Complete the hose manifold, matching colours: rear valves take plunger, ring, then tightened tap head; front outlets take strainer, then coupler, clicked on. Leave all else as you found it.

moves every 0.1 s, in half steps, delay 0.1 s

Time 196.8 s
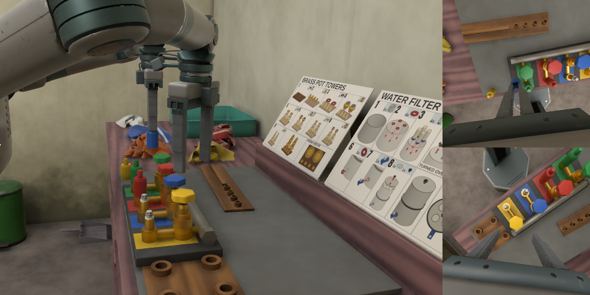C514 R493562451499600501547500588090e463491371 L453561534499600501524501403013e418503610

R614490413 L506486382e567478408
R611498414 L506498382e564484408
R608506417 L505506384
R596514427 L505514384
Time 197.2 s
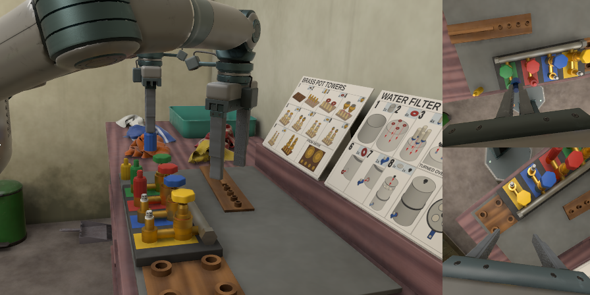C514 R511561438498600501547500588090e463494368 L455560515499600501524501403013e429499595

R578522442 L505520384
R552528460 L505526384
R529528478 L505528384
R512522490 L505532384
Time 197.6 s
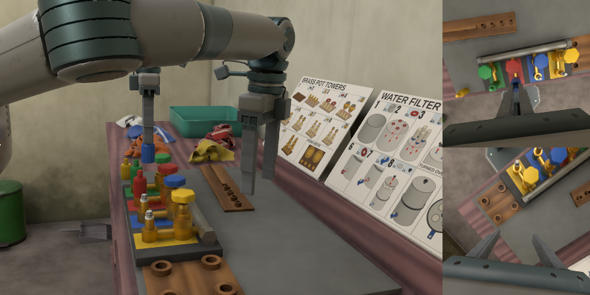C514 R522565430499600501547500588090e464498367 L457564496499600501524501403013e438500578

L505534386498500498500e537512396
L504536400
L503536421
L501532447
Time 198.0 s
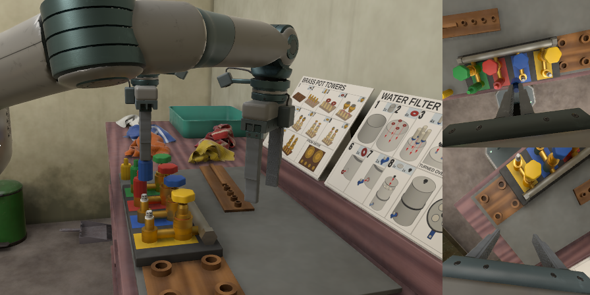C514 R523567429499600500547500588090e464499367 L458569479500600501524501403013e443502563

R497498503 L501528469
L499520487
hold
hold
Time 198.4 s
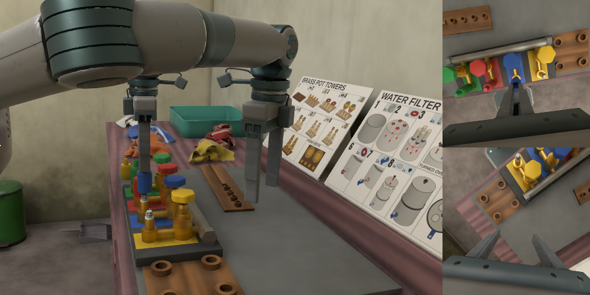C514 R523567430499600500547500588090e464499367 L459573476500600500524500403013e445505559

hold
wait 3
R495496505 L497498505
hold
hold
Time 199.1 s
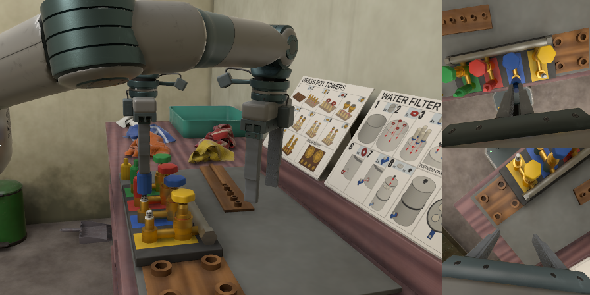C514 R523567430499600500547500588090e464499367 L458574476500600500524500403013e445505560

hold
hold
R498498502 L496500501
L496506499
L496516499
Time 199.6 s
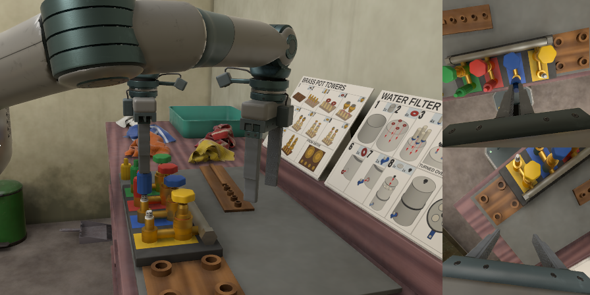C514 R522567430499600500547500588090e464499368 L458574476500600500524500403013e445505560

L498528500
L498538502
L498542502
L498542502
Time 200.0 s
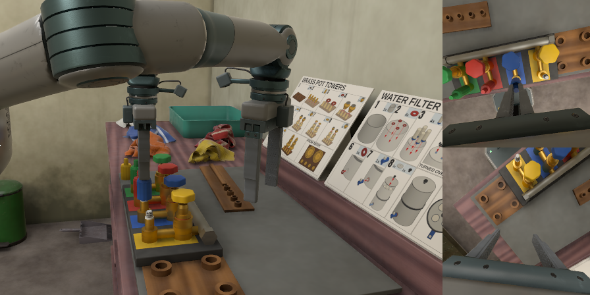C514 R523567430499600500547500588090e464499368 L458579476500600500524500403013e445509560

L498536502
L496526501
L496516501
hold
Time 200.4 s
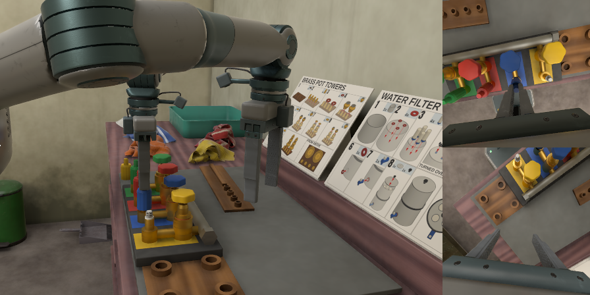C514 R523567430499600500547500588090e464499368 L458585476500600500524500403013e446512560

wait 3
L498502502
L498508502
L498518502
L498526502
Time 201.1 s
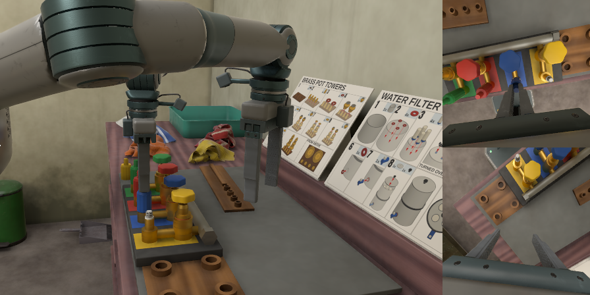C514 R522567430499600500547500588090e464499368 L458585476500600500524500403013e446513560

L498536502
L498542502
L498544502
L498546502
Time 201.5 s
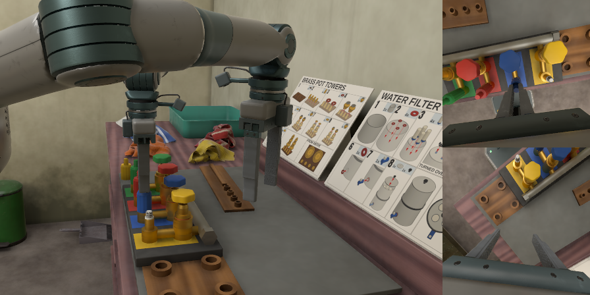C514 R522567430500600500547500588090e464499368 L458585476501600500524500403013e446513560

hold
hold
hold
L498530502e502514500
L498518502e501502496
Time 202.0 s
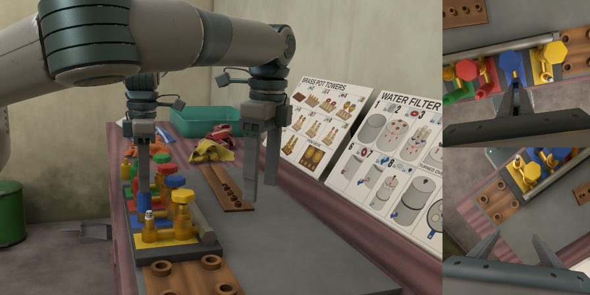C514 R522567430500600500547500588090e464499368 L458586476501600500524499403013e446513560

L498504502e500498498
L498494502
L496492501
hold
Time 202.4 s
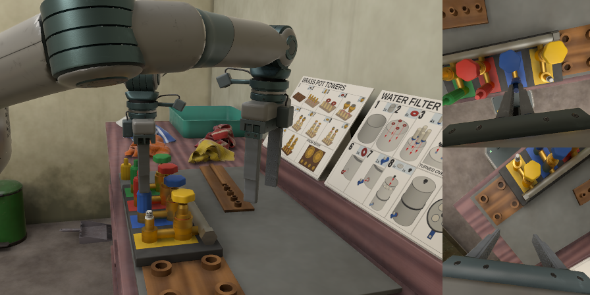C514 R523567430499600500547500588090e464499368 L458586476501600500524499403013e446512560

hold
hold
hold
hold
L498492502502500502515
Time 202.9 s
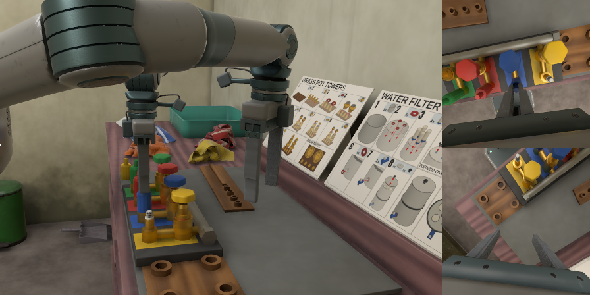C514 R523567430499600500547500588090e464498367 L458586476501600500524500403013e446512560

hold
hold
hold
L498496502
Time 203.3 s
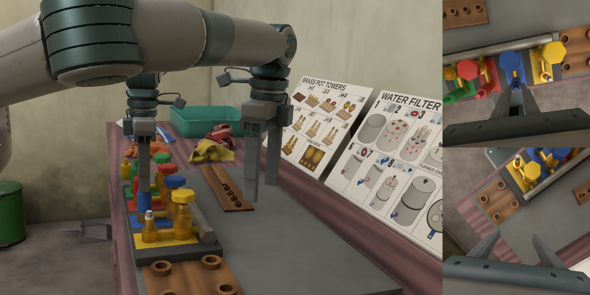C514 R522567430500600500547500588090e464498367 L458585476500600500524500403028e446512559

L498484502
L495468505
L493458513
L486456536
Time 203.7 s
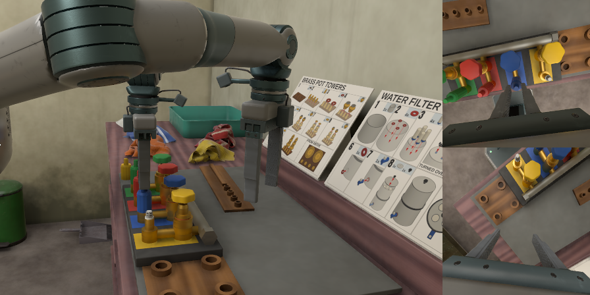C514 R523567430499600500547500588090e464498368 L458581476500600500524500403028e446509560

L475462566
L466470599e471484596
L459478622e460488618
L454486633500500500504e451496630
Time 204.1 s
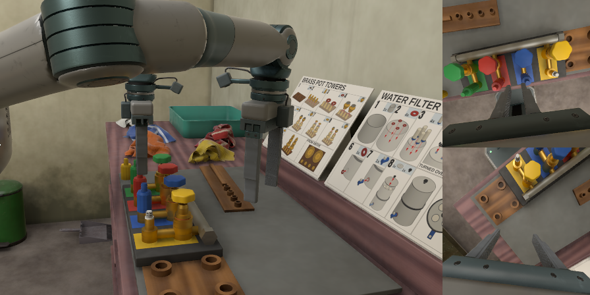C514 R523567430499600500547500588090e464498368 L454576489500600500524500403028e441506573

L451492639e442502635
L450498641e433506635
L450502641e425512633
L450506641e418518631
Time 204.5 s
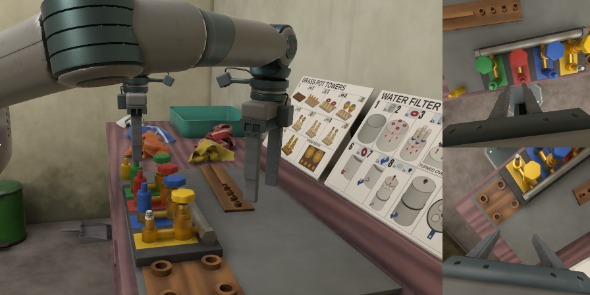C514 R522567430499600500547500588090e464499367 L446575511501600500524500403032e431506594

L450510641e408522629
L450514641e398524627
L448518640e389528623
L448520640e380530617
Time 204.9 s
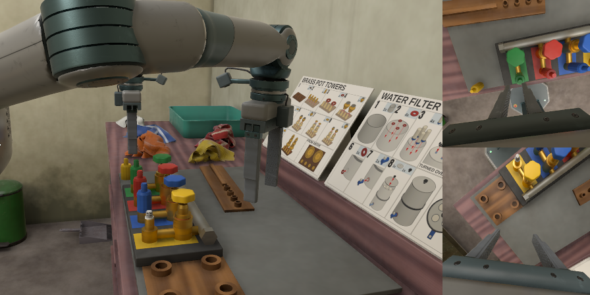C514 R522567430499600500547500588090e464499367 L439577533501600500524500403032e415510615

L450522641e371534611
L450526641e365536599
L453530637e361538590
L457534622e373538572
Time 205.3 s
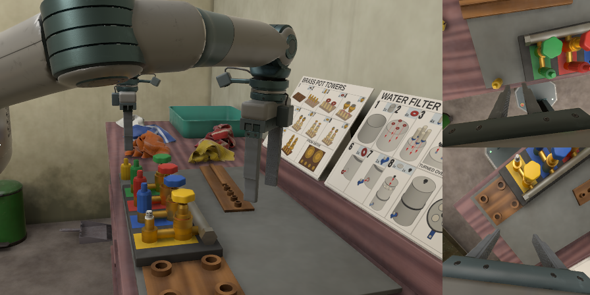C514 R522567430499600500547500588090e464499367 L431581555500600500524500403032e393515631

L464536597e399534551
L475536566
L485532538
L492524517
